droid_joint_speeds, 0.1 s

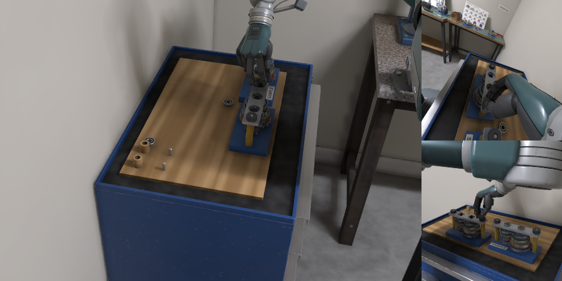R joints 78 73 -94 106 126 -58 -55, 417 -199 125, -21 14 -97, 25 96 9, 2, tips 25 42 121, 24 55 123, 3 63 125, -10 42 56, -22 42 51. Torso joints 862. Base. Camera 335 949 831, 14 -77 -62, -98 -21 3

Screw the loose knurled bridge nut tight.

[0.37, -0.49, -0.36, -0.50, 0.27, -0.85, -1.02, 0.80, -0.001, -0.020, 0.001, 0.000, 0.010, -0.001, -0.003, 0.012, 0.003, 0.000, 0.000, 0.000, 0.000, 0.000, 0.000, -0.008, 0.000, 0.000, 0.00]
